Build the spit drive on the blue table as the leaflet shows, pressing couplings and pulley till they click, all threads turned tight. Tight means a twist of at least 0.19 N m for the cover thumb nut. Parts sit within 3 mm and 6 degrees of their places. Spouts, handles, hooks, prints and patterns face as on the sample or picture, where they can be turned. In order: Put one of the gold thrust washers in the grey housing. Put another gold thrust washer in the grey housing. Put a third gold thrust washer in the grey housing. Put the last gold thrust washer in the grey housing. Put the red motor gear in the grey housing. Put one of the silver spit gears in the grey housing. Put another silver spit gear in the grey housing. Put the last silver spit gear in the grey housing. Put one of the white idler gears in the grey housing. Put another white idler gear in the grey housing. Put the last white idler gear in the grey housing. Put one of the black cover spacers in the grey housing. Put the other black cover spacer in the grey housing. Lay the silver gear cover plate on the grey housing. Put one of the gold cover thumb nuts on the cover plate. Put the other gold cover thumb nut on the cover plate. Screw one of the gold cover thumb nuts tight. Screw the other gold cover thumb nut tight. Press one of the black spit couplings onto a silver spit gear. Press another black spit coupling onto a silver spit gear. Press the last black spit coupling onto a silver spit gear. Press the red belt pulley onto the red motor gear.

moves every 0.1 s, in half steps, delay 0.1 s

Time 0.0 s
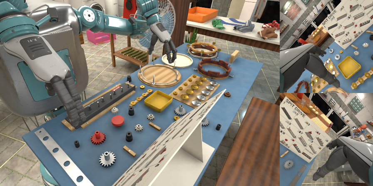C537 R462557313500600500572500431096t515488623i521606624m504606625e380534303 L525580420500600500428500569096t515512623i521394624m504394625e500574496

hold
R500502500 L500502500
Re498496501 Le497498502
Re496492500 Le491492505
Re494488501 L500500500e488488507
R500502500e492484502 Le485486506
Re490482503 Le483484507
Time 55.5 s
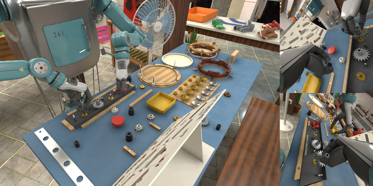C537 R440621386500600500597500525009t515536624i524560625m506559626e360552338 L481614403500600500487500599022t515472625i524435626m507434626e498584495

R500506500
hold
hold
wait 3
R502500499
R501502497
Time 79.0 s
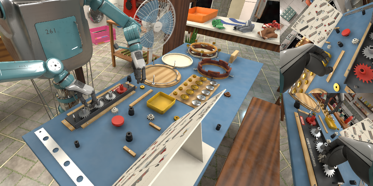C537 R443630396501600499600499493006t515537624i524557625m506558625e367558351 L501614425500600500457500590021t515471624i524435625m507435625e491577520

R500502500500502500500i500501500m500501500
Rt500499500i500502500m500502500
Rt500499500i500503500m500503500
hold
hold
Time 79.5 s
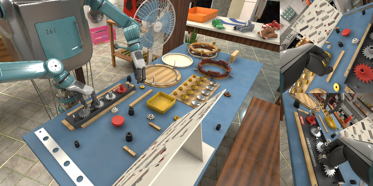C537 R443631396501600499600498492013t515534624i525561625m506562625e367559351 L501614425500600500457500590021t515471624i524435625m507435625e491577520

Rt500498500
Ri499501500
R500498500t500496500i499503500m501502500
R500486500t501496500i499503500m501503500
R504470500500498500500
R522454499500492500500
R546446497500486500500i500501500e536452491
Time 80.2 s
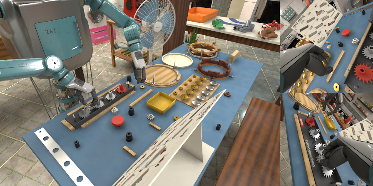C537 R445625396502600499600498494020t515529624i524564625m507565625e368555350 L501614425500600500457500590021t515471624i524435625m507435625e491577520

R573456495501482502500
R591472494501480502500
R597488493501480502500
R593502493501482502500
R569522495500486500500
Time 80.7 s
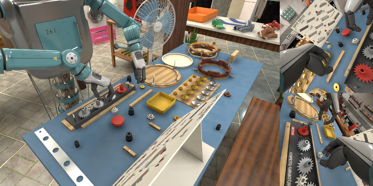C537 R465619395500600500599500510021t515529624i524565625m507565625e382547352 L501614425500600500457500590021t515471624i524435625m507435625e491577520

R542536497500490500500
R515536498
R504524500 L500500500
R500514500
R500508500
